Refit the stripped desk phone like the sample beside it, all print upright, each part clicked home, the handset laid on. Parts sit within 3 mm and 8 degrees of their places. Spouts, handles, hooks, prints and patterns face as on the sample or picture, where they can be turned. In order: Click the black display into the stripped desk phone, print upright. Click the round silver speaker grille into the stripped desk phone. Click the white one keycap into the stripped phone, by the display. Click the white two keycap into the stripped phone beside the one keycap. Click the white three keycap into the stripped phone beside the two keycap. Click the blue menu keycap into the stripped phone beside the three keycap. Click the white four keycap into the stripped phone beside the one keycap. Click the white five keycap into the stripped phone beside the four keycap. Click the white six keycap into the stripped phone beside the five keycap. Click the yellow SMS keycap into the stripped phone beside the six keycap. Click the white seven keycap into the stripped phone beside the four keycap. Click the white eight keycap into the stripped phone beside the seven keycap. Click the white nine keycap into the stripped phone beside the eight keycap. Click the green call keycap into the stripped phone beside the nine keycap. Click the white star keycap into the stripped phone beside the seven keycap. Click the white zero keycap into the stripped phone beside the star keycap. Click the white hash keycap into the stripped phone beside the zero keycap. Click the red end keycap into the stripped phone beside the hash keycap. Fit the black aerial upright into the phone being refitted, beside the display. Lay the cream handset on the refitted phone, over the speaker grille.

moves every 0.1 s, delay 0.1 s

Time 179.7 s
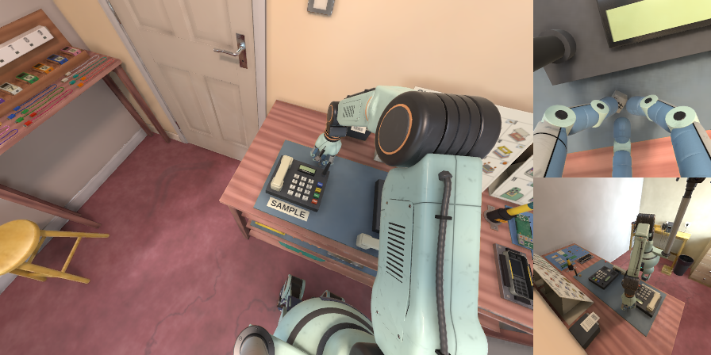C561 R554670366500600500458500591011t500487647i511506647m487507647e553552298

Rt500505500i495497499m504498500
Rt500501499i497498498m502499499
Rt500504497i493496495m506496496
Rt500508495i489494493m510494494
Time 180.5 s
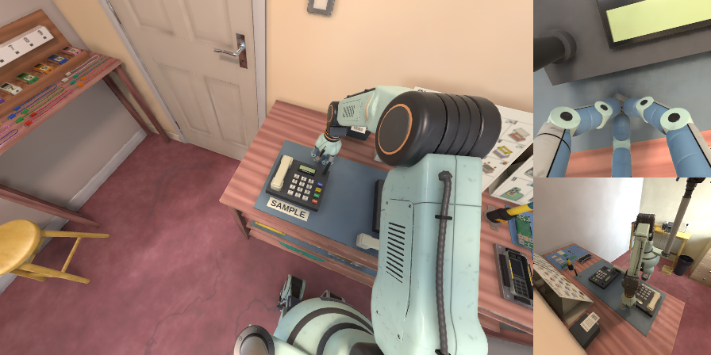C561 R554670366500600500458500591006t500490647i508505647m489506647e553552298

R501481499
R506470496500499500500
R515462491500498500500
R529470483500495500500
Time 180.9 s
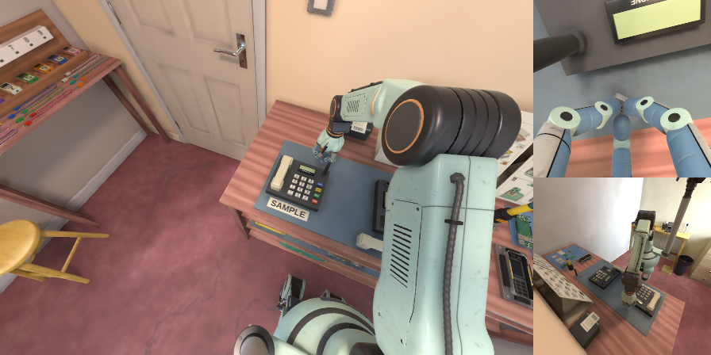C561 R556662366500600500458500591006t500490647i508505647m489506647e553547295

R541484475499492500500
R550494470499488500500
R555498468500486500500
R555500467500483500500
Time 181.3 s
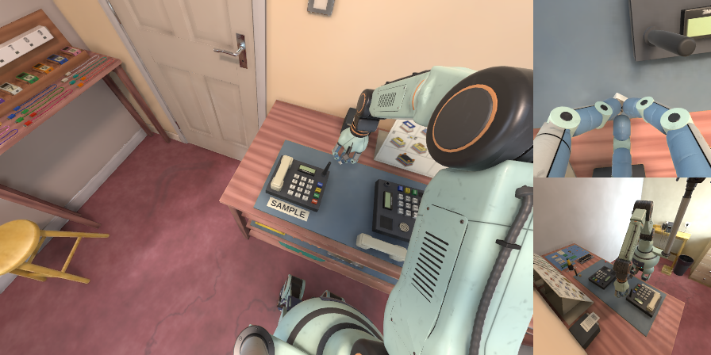C561 R572654356500600500447500585006t500490647i508505647m489506647e561537287

R555500468500480500500
R555500468499479500500
R556500467499479499500
R556500467500480499500
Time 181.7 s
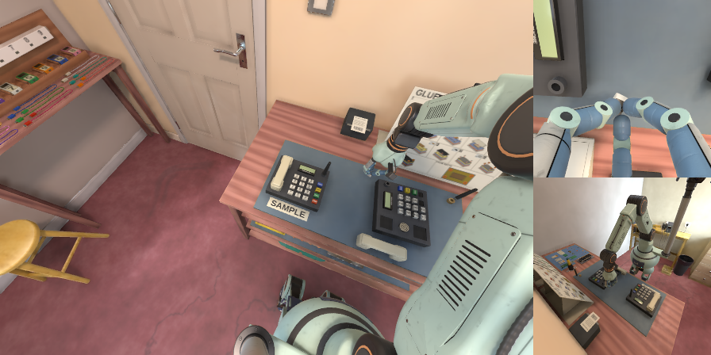C561 R597653342499600500426499567006t500490647i508505647m489506647e572533280

R555500467500481499500
R555500467500483500500
R553501469500486500500
R548505472500489499500
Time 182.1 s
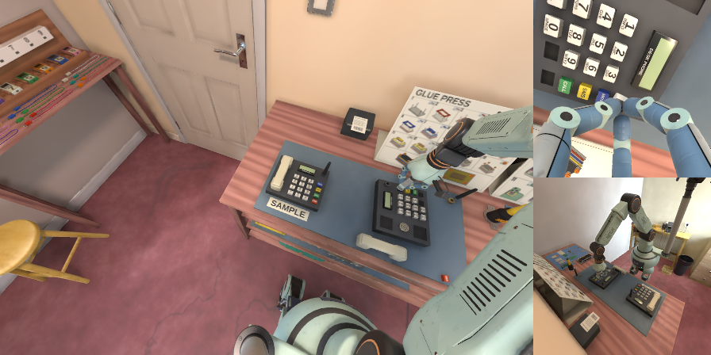C561 R621653327499600500410499544006t500490647i508505647m489506647e583533274

R538510478500492499500
R524513486499495499500
R511513494
R503508498
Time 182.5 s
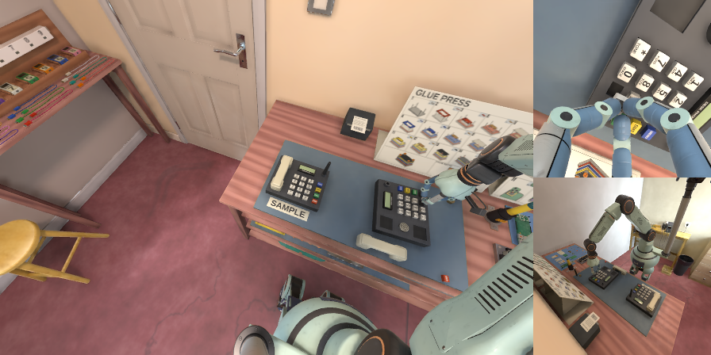C561 R638657317499600500405499532006t500490647i508505647m489506647e592536271

hold
R500500500
hold
R500501500
R499504501
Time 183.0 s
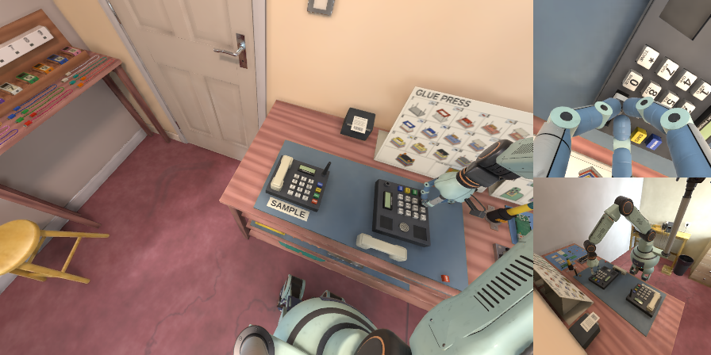C561 R639659317500600500405500531006t500490647i508505647m489506647e593537271

R499508501
R499508501
R500507500
R500510500
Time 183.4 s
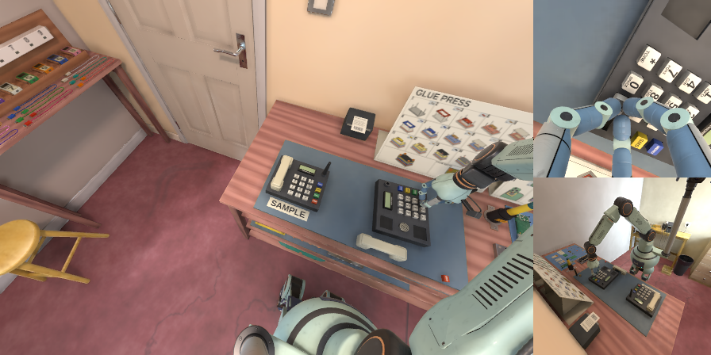C561 R639662317500600500405500531006t500490647i508505647m489506647e593539272

R500514500
R500516500
hold
R500508500
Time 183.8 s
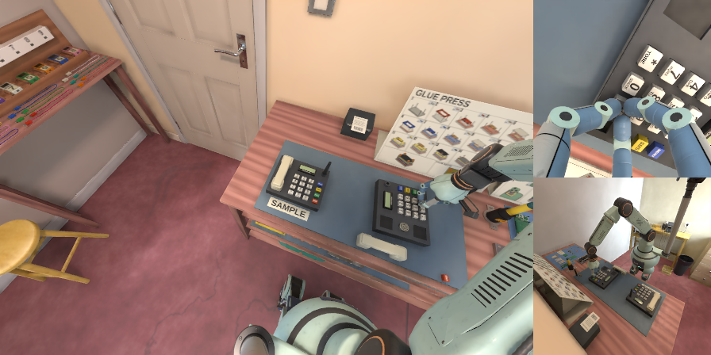C561 R639663318501600500405501531006t500490646i509505646m489507647e595540274

R500501500
R500500500
R500500500
hold
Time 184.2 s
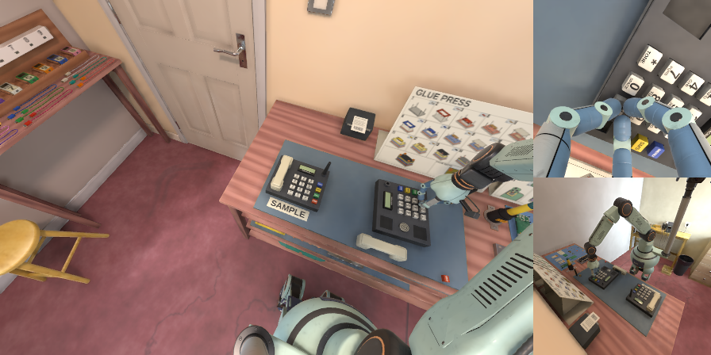C561 R639663317500600500405500531006t500490646i509505647m489507647e594539273

hold
R500497500t500507496i490494494m510494494
R500493499t500498498i499499497m502499497
R500488494t500489500i509505499m493504499
R500485487501500500500t500485501i513507500m490506500
R500489474501499500500
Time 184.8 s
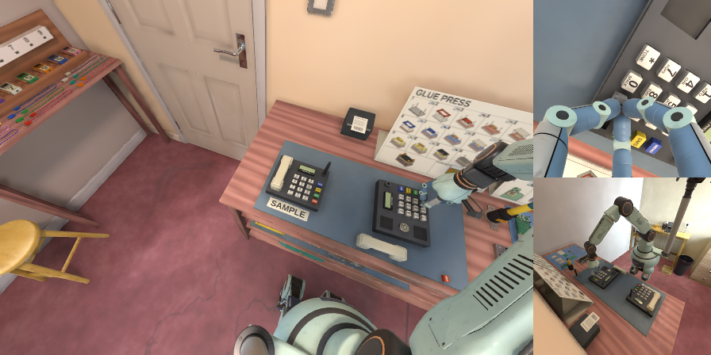C561 R639660316500600500405500531007t500487645i509505645m489506645e593538271

R500495460
R500499450500498500500
R500501443499497500500i501501500
R500504440499497500500
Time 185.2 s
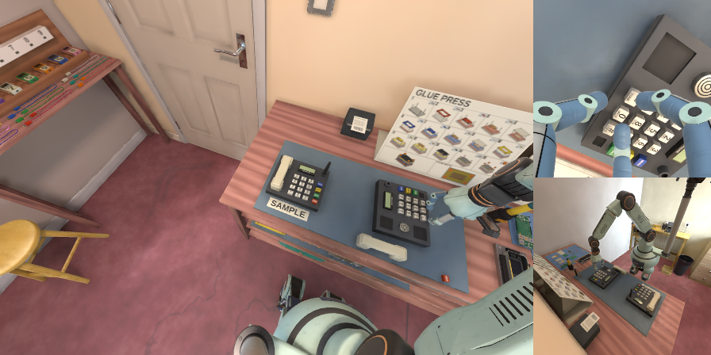C561 R639657300500600501405500530033t500475647i521512647m479512646e592530263

R500507440500497500500
R500512441500497500500
R500516444499497500500
R500517452
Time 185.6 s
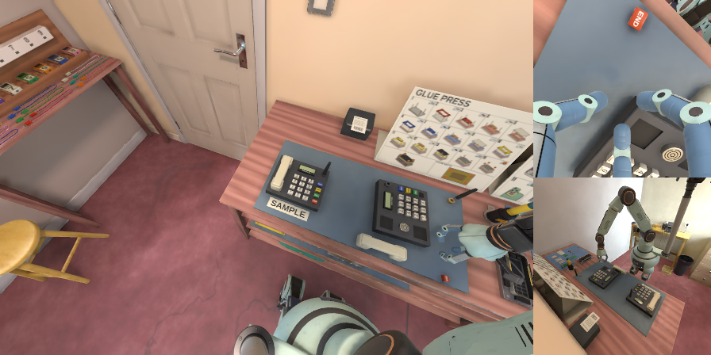C561 R639660274500600501403500525034t500475647i522512646m479512647e594525253

R500515463499498500500
R500511478
R500506490
R500503497
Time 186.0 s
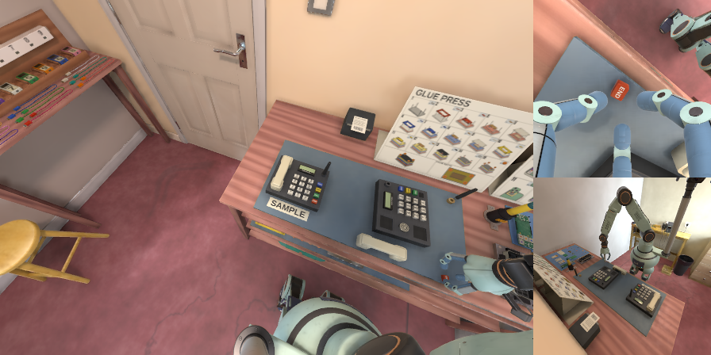C561 R639667257500600500403500522034t500475647i522512646m479512647e599526247

R500501499
hold
hold
R500504499t500506500i496498500m504498500
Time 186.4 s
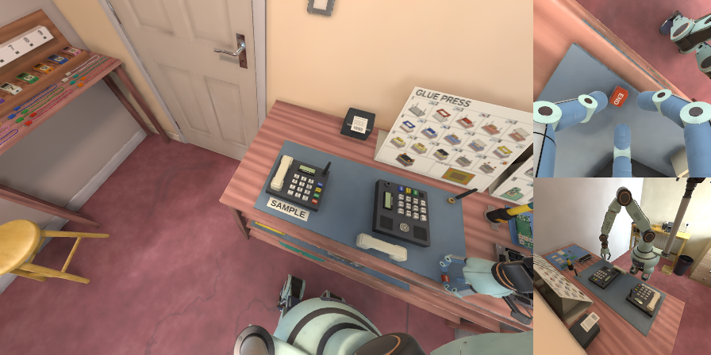C561 R639667256500600500403500522034t500475647i522512646m479512647e599527247

R500508499500499500500
R500508499t500506500i496498500m504498500
R500505500t500506500i496497500m504497500
Rt500506500i496498500m504497500
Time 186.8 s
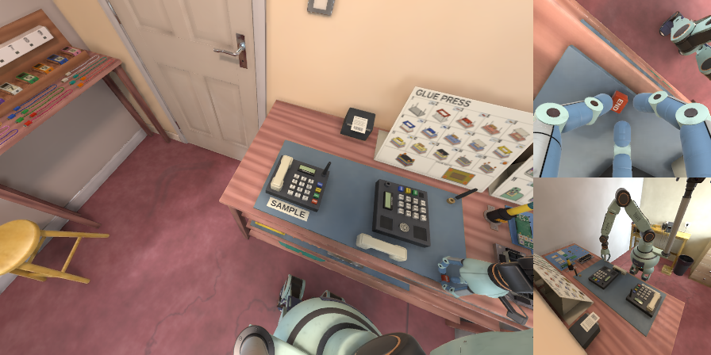C561 R639670256500600500402500521024t500481647i518510647m482510647e601528248

Rt500506500i496498500m504497500
Rt500506500i496498500m505498500
Rt500506500i496497500m505498500
Rt500506500i496497500m505498500
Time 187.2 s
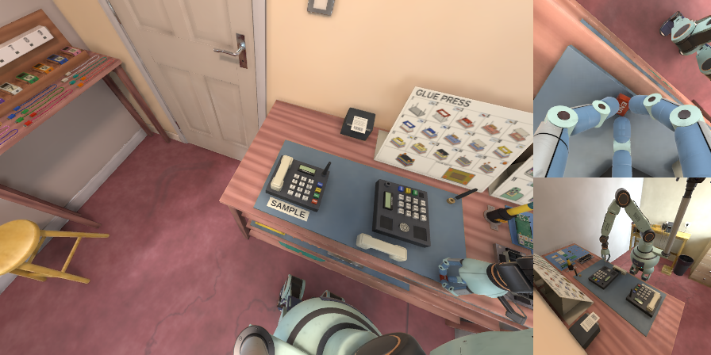C561 R639670256500600500402500522012t500489647i514508647m487507647e601529248

Rt500506500i495497500m505497500
Rt500502499i498499499m502499499
Rt500504497i494497496m506496496
Rt500507495i490495493m510494493
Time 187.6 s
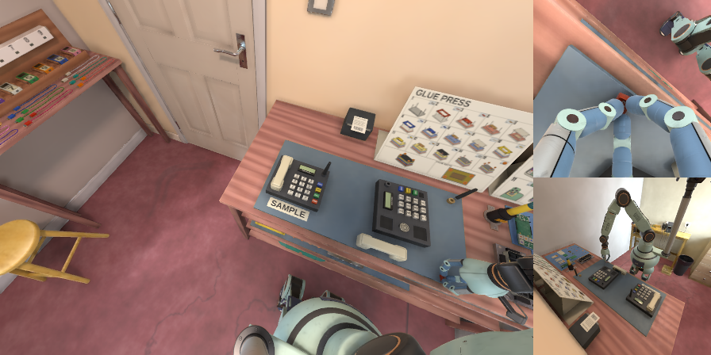C561 R639670256500600500402500522006t500493647i512506647m489506647e601528248

Rt500508495i488494493m512493493
hold
Ri489494494
R501500500
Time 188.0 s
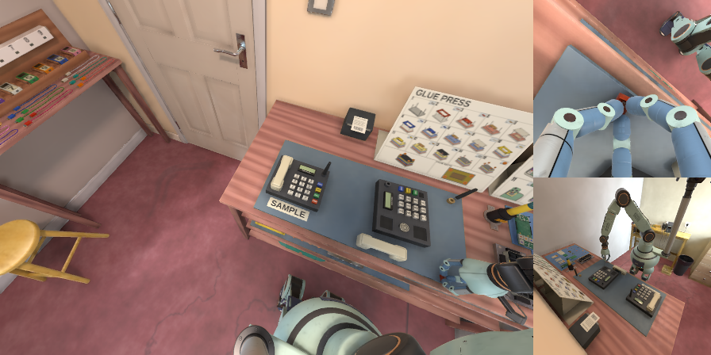C561 R639670256500600500402500522006t500493646i512507647m489506647e601529248

R500497500
R500492501
R500483507
R501476517
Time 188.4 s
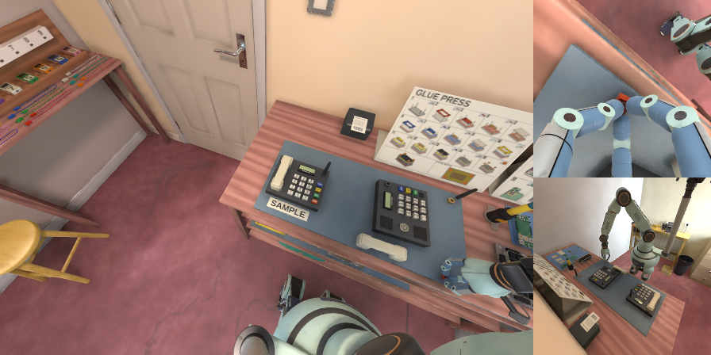C561 R639668256500600500402500522006t500493646i512507647m489506647e600527247

R502471533500501500500
R503470549500502501500
R503474558500503501500
R503480563500504500500
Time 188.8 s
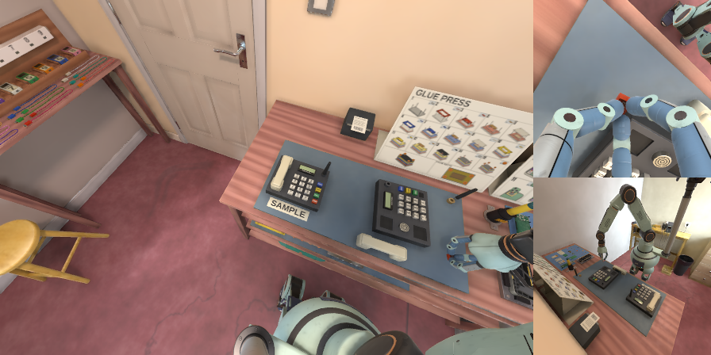C561 R640655273500600500403500524006t500493646i512507647m489506647e592523250

R503489566500505500500
R503497565500505500500
R504505564501504500500
R504511563501503500500
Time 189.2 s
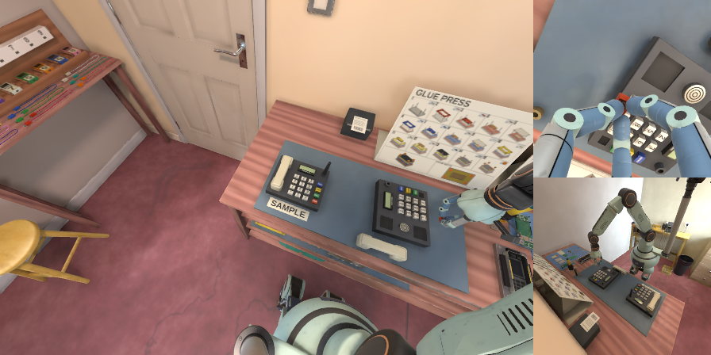C561 R641651302500600499405501530006t500493646i512507647m489506647e590528260

R503515555501503500500
R503517545
R502514528501501500500
R501509512
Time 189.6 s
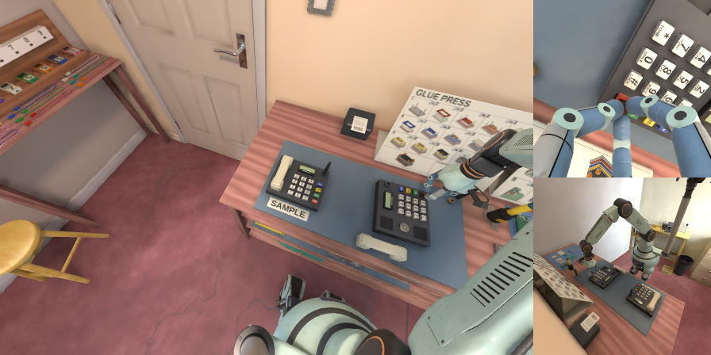C561 R642658324500600499406500534006t500493646i512507647m489506647e594540273

R501504504
hold
hold
hold
hold
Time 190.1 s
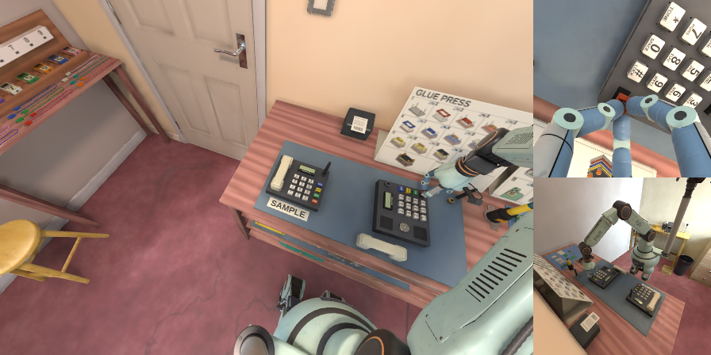C561 R643659326500600500406500534006t500493646i512507647m489506647e595543275

hold
R500500499
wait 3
R501504499
R501508499501501500500
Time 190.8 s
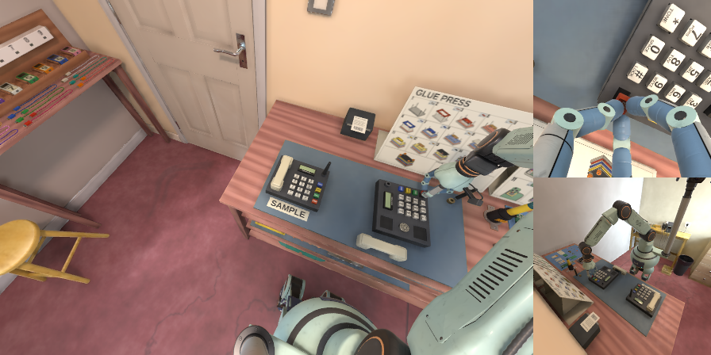C561 R643659325500600500406500534006t500493646i512507647m489506647e595543275

R501509499
R500508500
R500510500
R500514500
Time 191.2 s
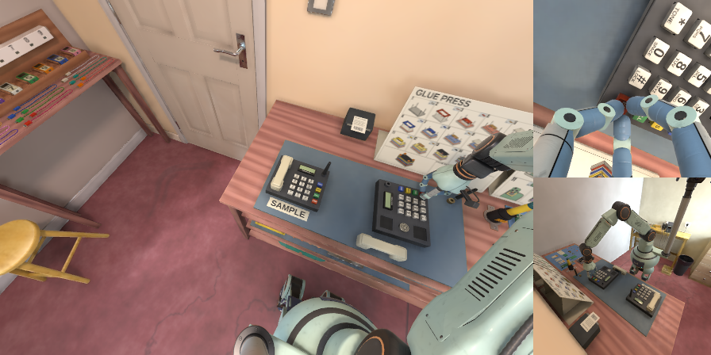C561 R643663325500600501406500535006t500493646i512507647m489506647e596544276

R500515500
hold
R500507499
R500501499
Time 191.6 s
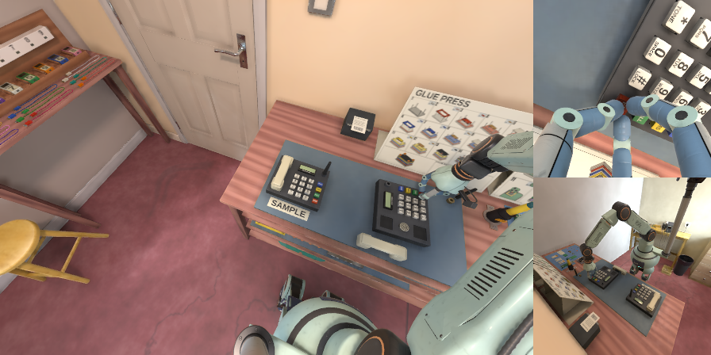C561 R643663326500600502406500535006t500493646i512507646m489506647e597545277

R500499500
hold
hold
R500496500t500506497i491495495m510495494
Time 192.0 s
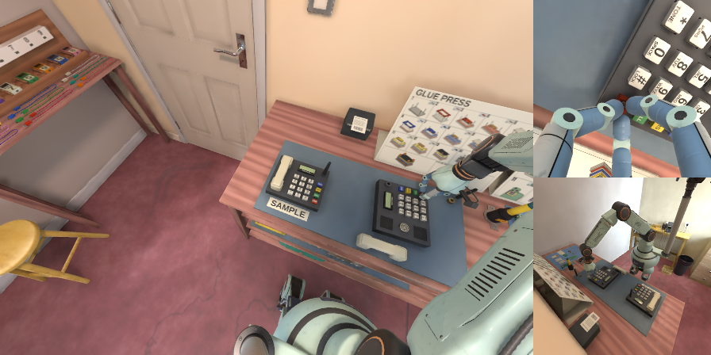C561 R643663325500600501406500535006t500493646i512506646m489506647e596545276

R501492500t500496499i499500497m501500497
R507484499t500485500i507505499m492505499
R516477500t500482501i510506500m488507500
R530475500500499500500
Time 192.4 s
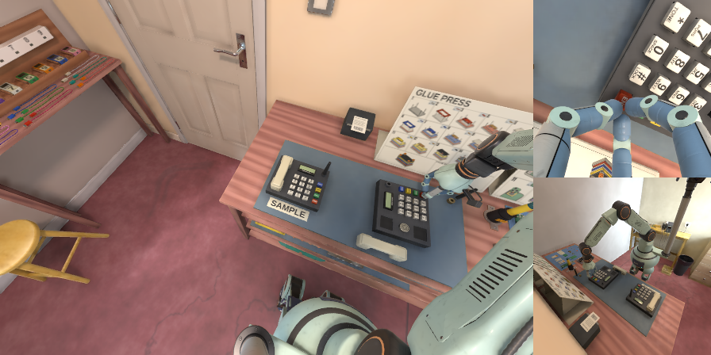C561 R644659325500600501406500535009t500488645i511507644m489506645e595543275

R545475500
R556480499499499500500
R559486499499499500500
R554494499500499500500
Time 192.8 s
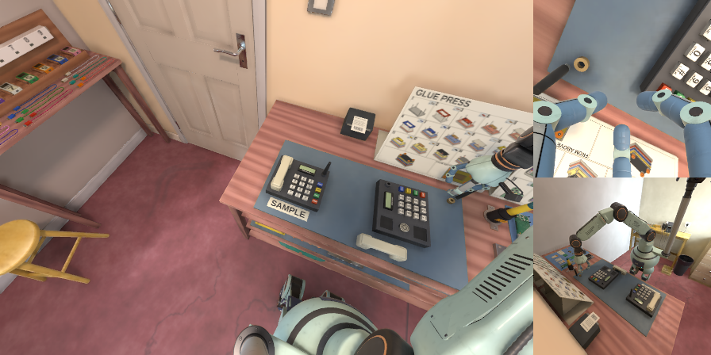C561 R662649325500600500406500534035t500475647i522512646m478512646e603548273

R543500499
R526504500
R512505500500499499500
hold
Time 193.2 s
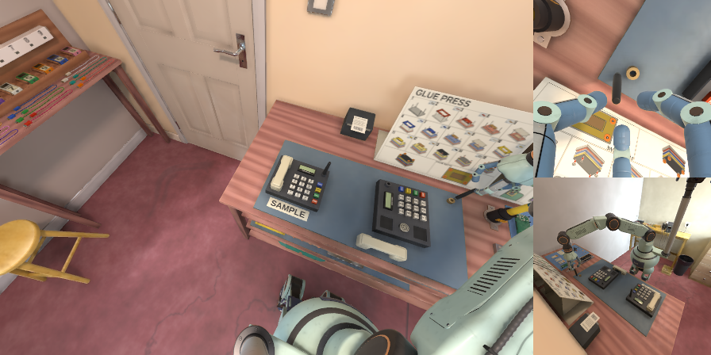C561 R680648325499600500406499533035t500474647i522513646m477513646e613565273

hold
hold
R501509501t500506500i496498500m504498500
R501519501
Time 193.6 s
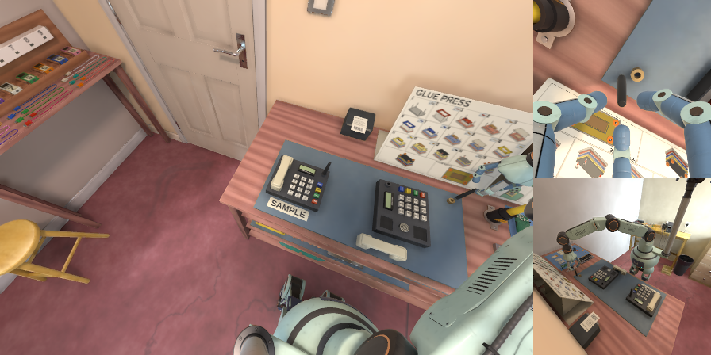C561 R681649324500600500405500532035t500474647i522513646m477513646e614566273

R501524500t500506500i496498500
R500523500t500506500i496498500m504498500
R500517500t500505500i496498500m504498500
R500511500t500505500i496498500m504498500
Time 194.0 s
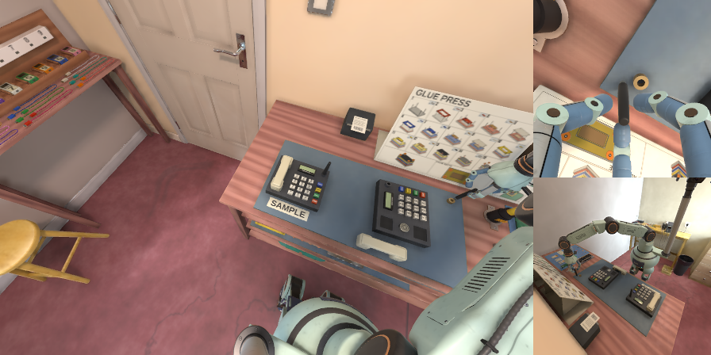C561 R682658325500600500405500532024t500482647i518510646m481511646e615570274

Rt500506500i496498500m504498500
Rt500505500i496497500m504498500
Rt500506500i496497500m504498500
Rt500506500i496497500m504498500
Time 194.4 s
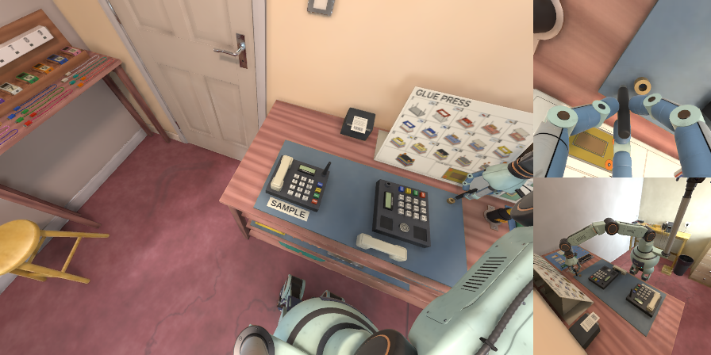C561 R682660325500600500405500532013t500488647i513508647m486508646e615572274

Rt500506500i495498500m504497500
Rt500503498i496498498m503498498
Rt500505496i492495495m507495495
Rt500508494i489493492m511493492
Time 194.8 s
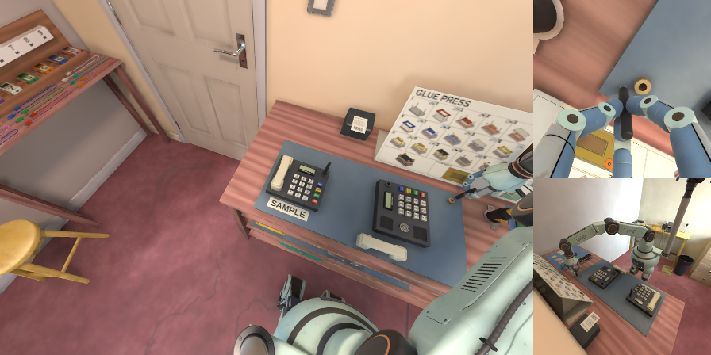C561 R682660325500600500405500532008t500492648i511507648m488507648e615572274

hold
Rm511495495
Ri490495494
hold
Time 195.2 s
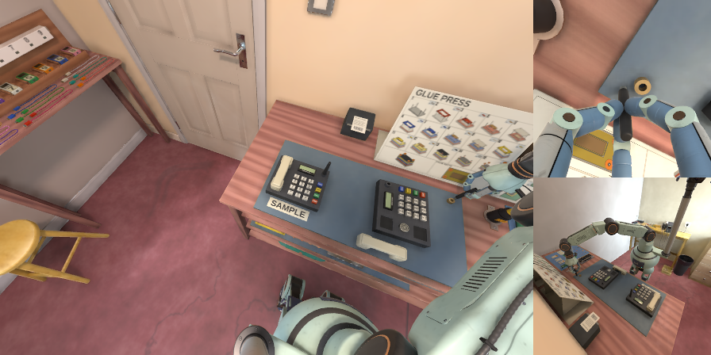C561 R682660325500600500405500532006t500492646i511506646m488506646e615572274

Rm511494494
R500496500
R499491500
R494482501
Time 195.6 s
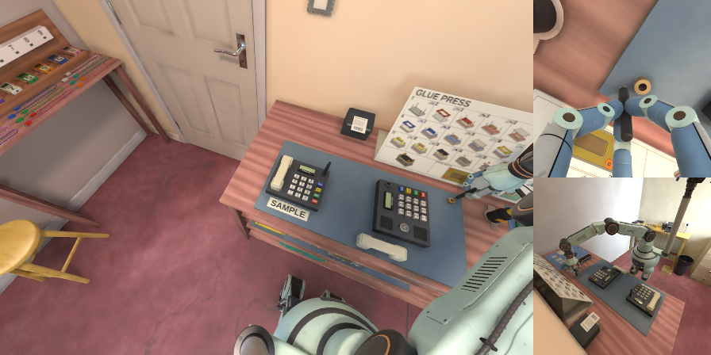C561 R682660325500600500405500532006t500492646i511506646m489507646e615571274

R486474502
R472468504
R459466506
R448470508
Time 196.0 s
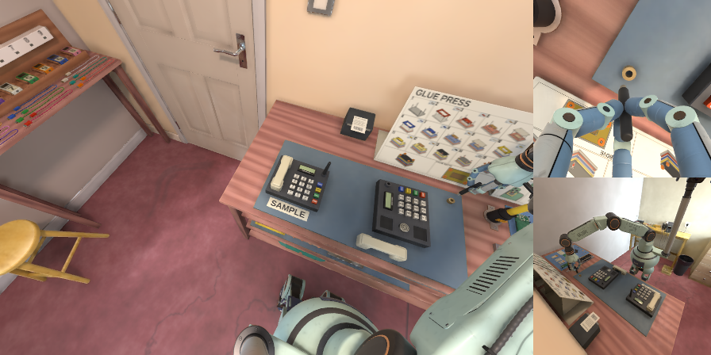C561 R675649326500600500405500532006t500492646i511506646m489507646e610560273

R442476509500500501500
R440485510499500502500
R440494510
R440503510
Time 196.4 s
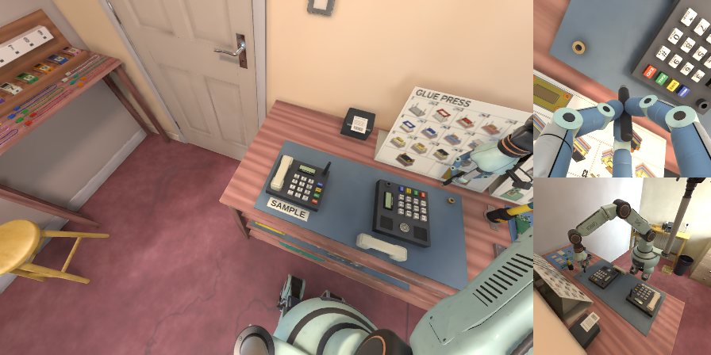C561 R651639330500600500405500532006t500492646i511506646m489507646e595540273

R441509509
R444514509
R451517508
R465514506
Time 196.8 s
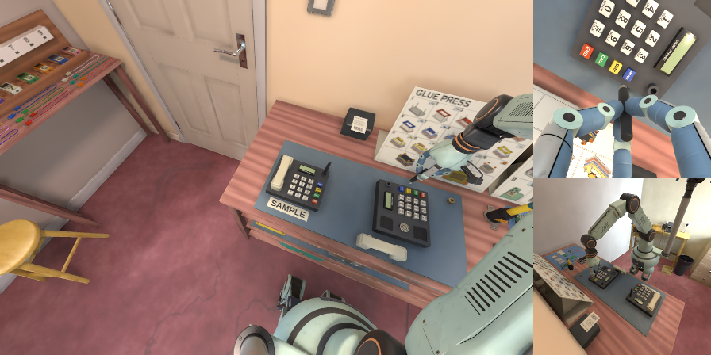C561 R625642334500600500405500532006t500492646i511506646m489507646e583533273

R479509504500500501500
R490504502i489496494
hold
hold
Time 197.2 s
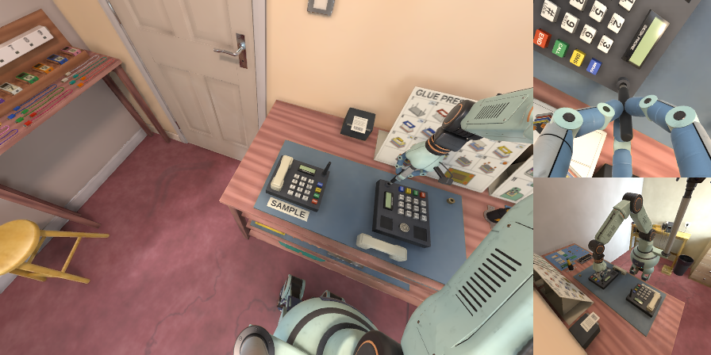C561 R614646335499600499405499532006t500493646i511506646m489507646e579532275

hold
R501502499500500501500
R502505499501500501500
R502507500
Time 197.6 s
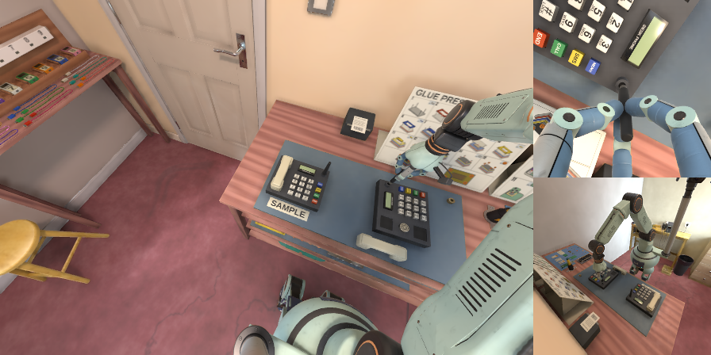C561 R614647335498600499405498532006t500493646i510506646m489507646e579532275

R500508500
R500508500
R500507500
R500511500t500506497i490495495m511495494
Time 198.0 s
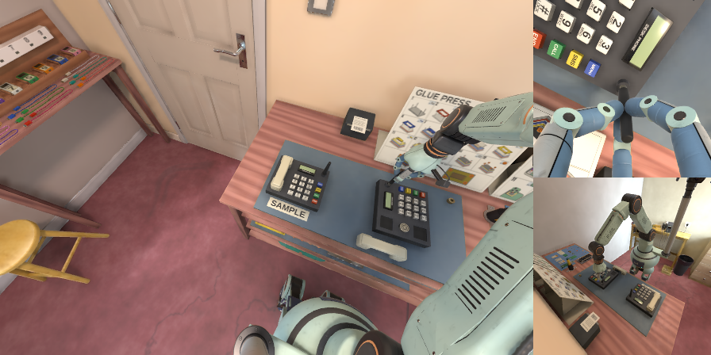C561 R615649335498600500405498532006t500493646i510506646m489507646e580533276

R500515500
R500516499t500506497i490494495m510494495
hold
R500496500i490496495
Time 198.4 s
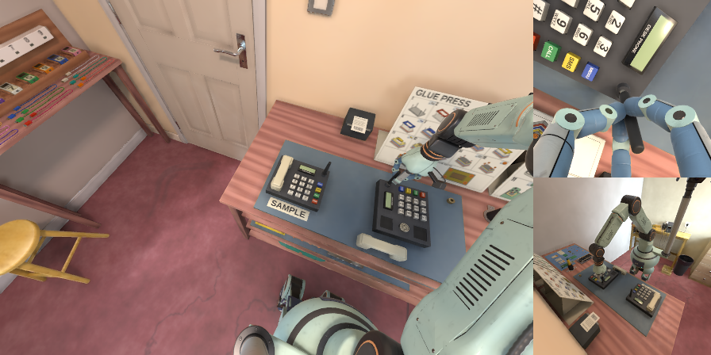C561 R615653335498600500405498532002t500496644i510504645m489505645e581535277

R499490499
R500492500
hold
hold
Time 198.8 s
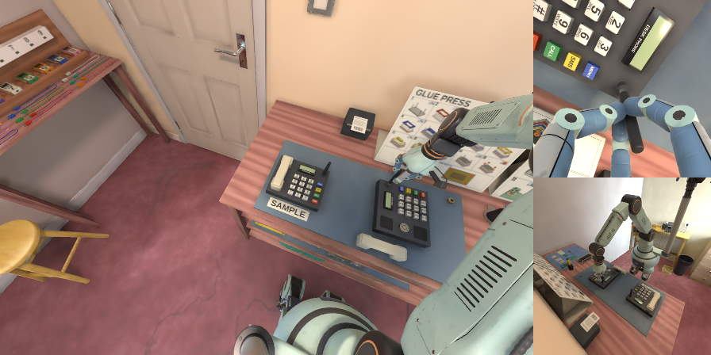C561 R615651335498600500405498532002t500496644i510504645m489505645e580534277

hold
R500499500500500499500t500503499i492497497m508498497
R499498500500500498500t500501500i497499499m503499499
R498490500t500499500i501501500m499500500
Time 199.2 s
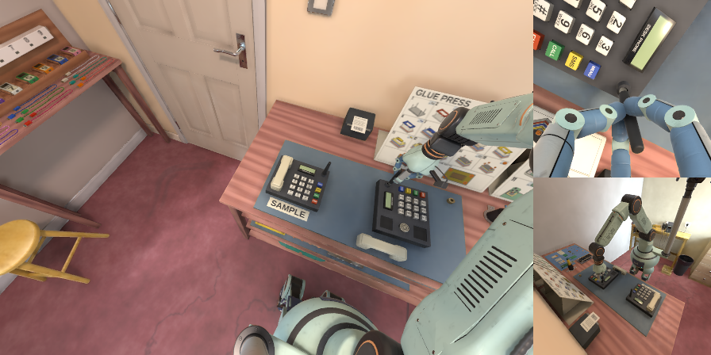C561 R615651335499600500405499532003t500496644i511504646m488505645e580534276

R498482501t500497500i503502500m497502500
R497478501t500497499
R497479502t500497500
R498487501t500494501i500501500m500501500
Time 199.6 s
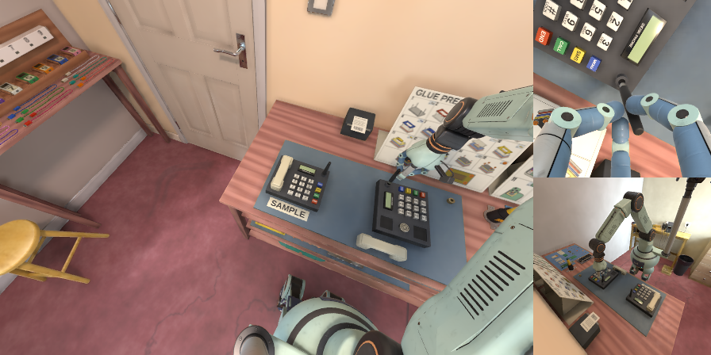C561 R614643336500600500405500532009t500493644i513506646m486506646e578531274

Rt500493502m501500501
Rt500494502i500501501m501501501
Rt500496501i500501501
hold
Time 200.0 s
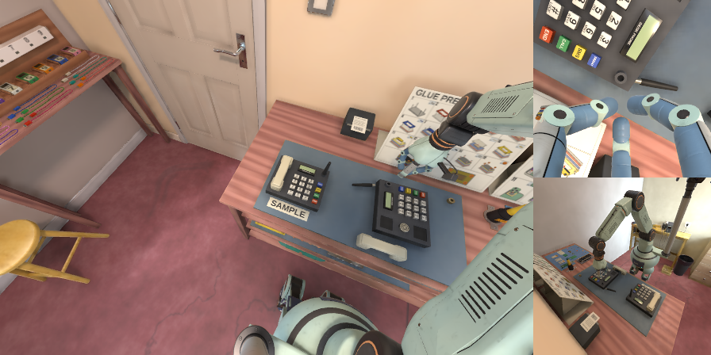C561 R613641336500600500405499532014t500486646i513507646m486507646e577529273

hold
Rt500502500i498499500m502499500
R500501500t500504500i495498500m504498500
R500502500t500504500m505498500
